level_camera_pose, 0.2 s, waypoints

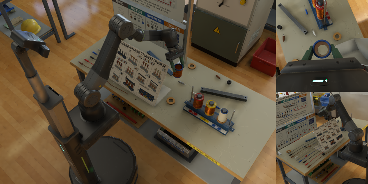R 193 1250 1216, 26 87 -42, -84 -1 -54, 59. Base. Camera 1437, -4 77 63, 100 5 0
R548813554526587458416499446059 B500500500

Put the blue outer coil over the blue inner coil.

R558810545528587459418500443046
